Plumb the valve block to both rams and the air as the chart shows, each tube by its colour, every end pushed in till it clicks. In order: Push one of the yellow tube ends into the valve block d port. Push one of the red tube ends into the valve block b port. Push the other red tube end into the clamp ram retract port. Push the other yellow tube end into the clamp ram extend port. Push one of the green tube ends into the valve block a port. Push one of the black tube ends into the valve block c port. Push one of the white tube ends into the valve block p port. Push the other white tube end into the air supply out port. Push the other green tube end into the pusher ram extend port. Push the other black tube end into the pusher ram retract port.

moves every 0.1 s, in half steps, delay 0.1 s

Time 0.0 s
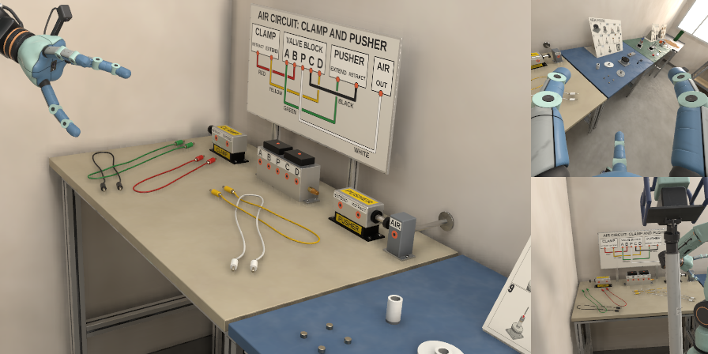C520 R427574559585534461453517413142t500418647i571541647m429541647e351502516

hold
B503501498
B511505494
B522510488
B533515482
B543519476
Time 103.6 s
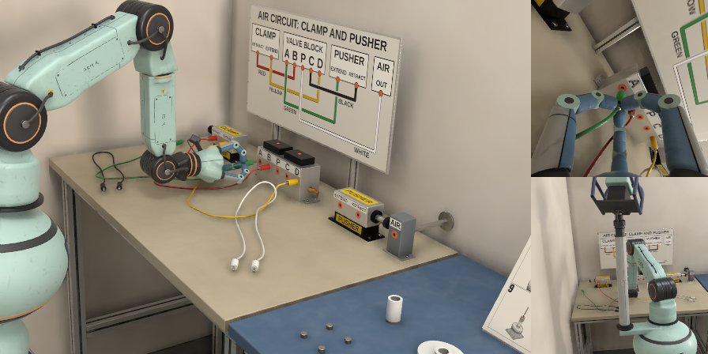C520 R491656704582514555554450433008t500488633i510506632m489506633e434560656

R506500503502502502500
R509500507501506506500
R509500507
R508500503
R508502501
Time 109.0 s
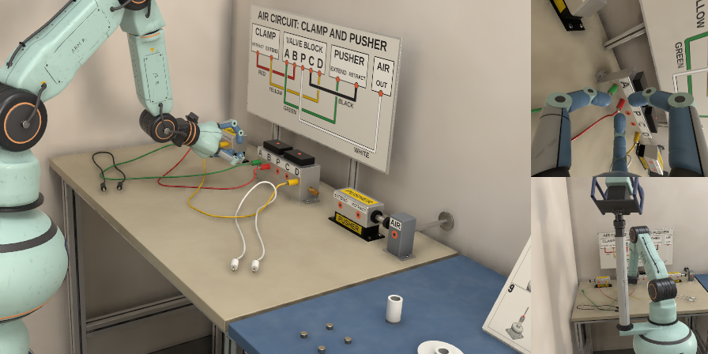C520 R486645702574541553566443451028t500478633i519511633m481512633e426537645

R472492497468478499500
R472492497470476499500
R472494497470476499500
R474494497472476497500
R474496497472474497500
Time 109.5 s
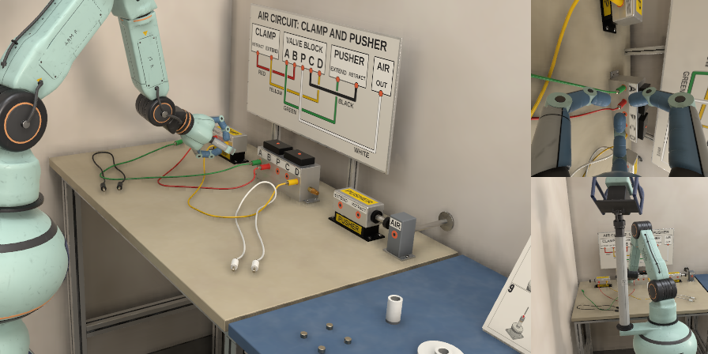C520 R478644701564555554572432484028t500478633i519511633m481511633e421529639

R474496497472474497500
R476496497472474497500
R474496497472472497500
R476496499474472495500
R476498499474470495500
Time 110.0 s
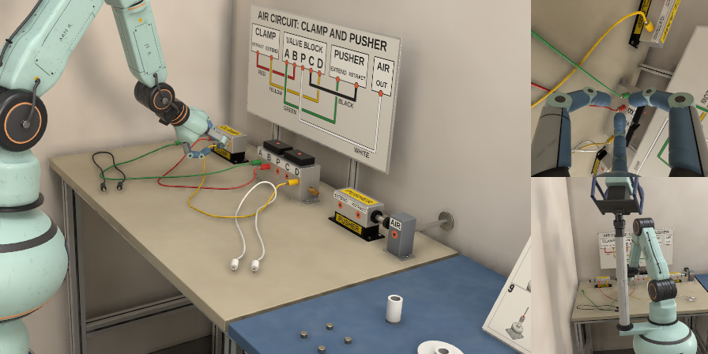C520 R471643700553566553568430520028t500478633i519511633m481511633e417523634

R476496499476470497500
R476496497476470497500
R476498497476470495500
R476498499476470495500
R476500499478470496500
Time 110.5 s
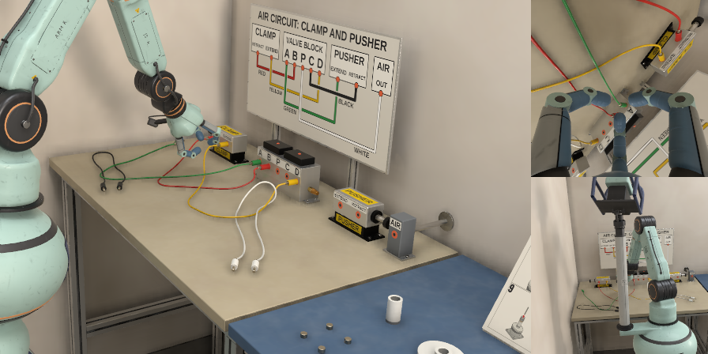C520 R464642699541576551554435553028t500478633i519511633m481511633e414520631

R476500499478470496500
R478498500478468496500
R478498500478468498500
R478500500480468498500
R476500499480468496500
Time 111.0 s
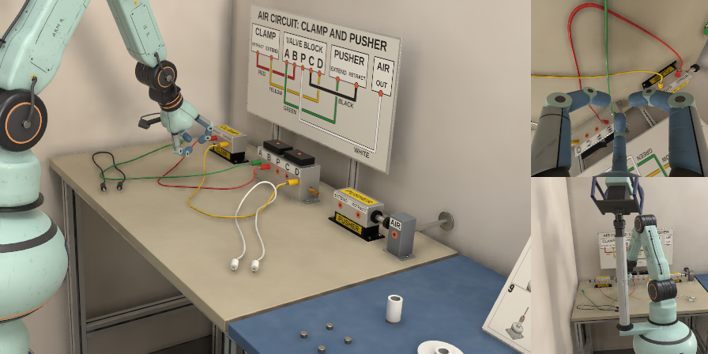C520 R457642699530584545533447578028t500478633i519511633m481511633e412518629

R478500500482470496500
R486500501488482499500
hold
hold
hold
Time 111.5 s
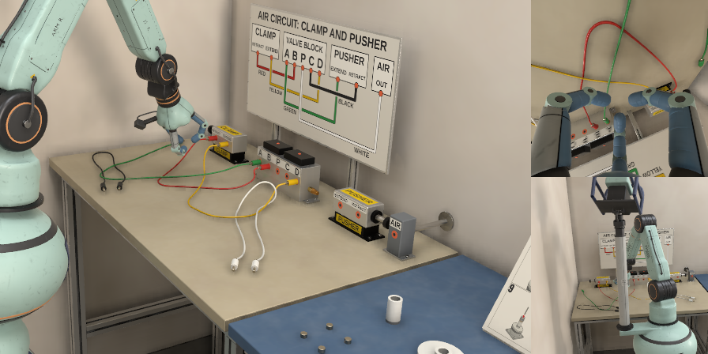C520 R453643699524588541517455588028t500478633i519511633m481511633e410517628

R492500499494486499500
R482500500486472499500
R478500500484468498500
R478500500482466498500
R478500500482466498500
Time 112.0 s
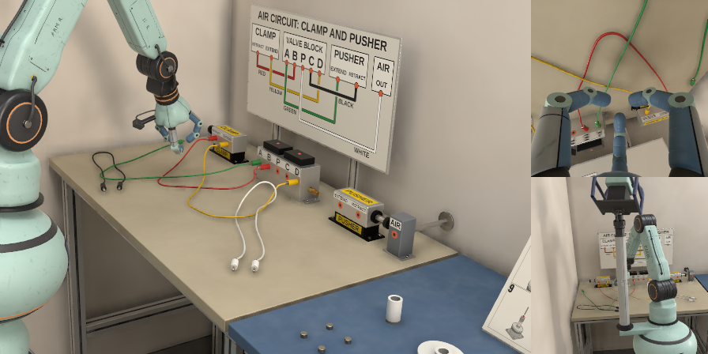C520 R450643698519591537502462592028t500478633i519511633m481511633e410517629

R480502500482466498500
R480502500484466498500
R478502500484466498500
R478502502484466500500
R480502502484466500500
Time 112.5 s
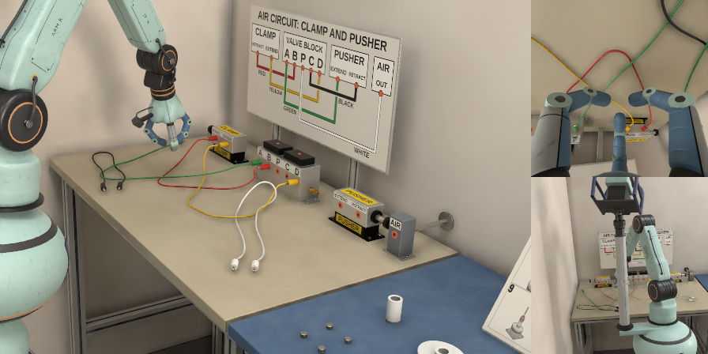C520 R444643698510596526468478592028t500478633i519511633m481511633e409517630

R480502500484466500500
R480502498484466500500
R478504500484464502500
R480504500484464502500
R480502500484466502500
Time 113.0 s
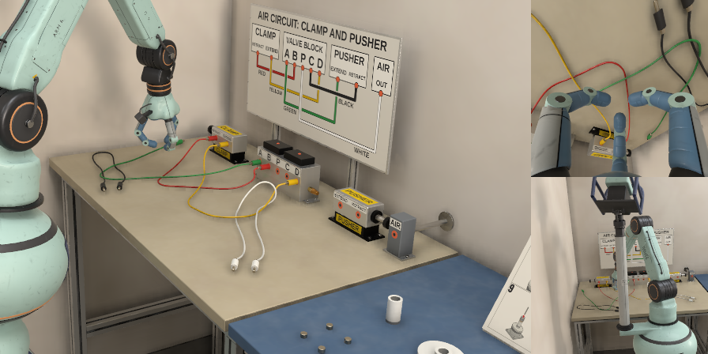C520 R438644697503599513439491579028t500478633i519511633m481511633e409519633

R480502500486466503500
R480504500486464503500
R480504500485466504500
R478504500483466504500
R480504500483466504500
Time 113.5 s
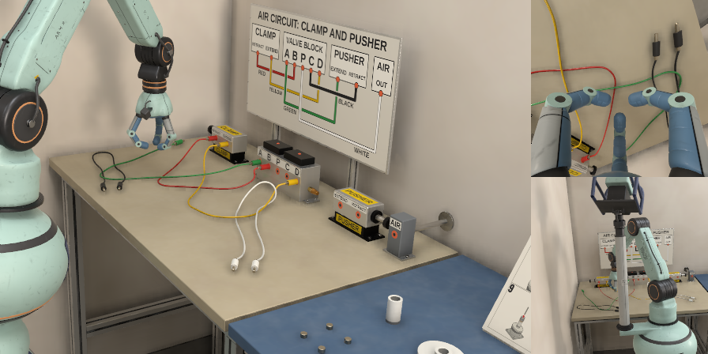C520 R432645697498600500417498556028t500478633i519511633m481511633e408521638

R480504500485466504500
R480506500485466506500
R480506500485466506500
R480506500483466506500
R480506500483466508500
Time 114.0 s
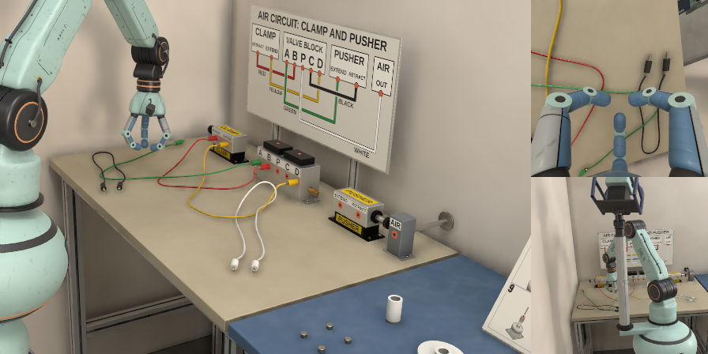C520 R426646696496599484404500526028t500478633i519511633m481511633e407525644

R480506500485466508500
R480508498485466508500
R480508498483466508500
R480508498483468510500
R480508500483468510500
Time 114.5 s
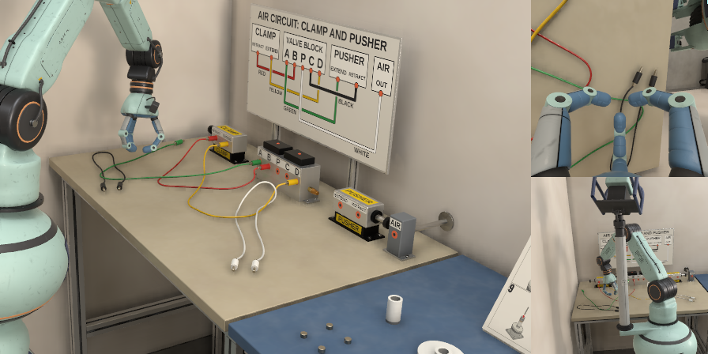C520 R421648695496595468400494495028t500478633i519511633m481511633e406530651

R482510498481468510500
R480512496481468510500
R480514496481470512500
R480516496481470512500
R481524492481472512500
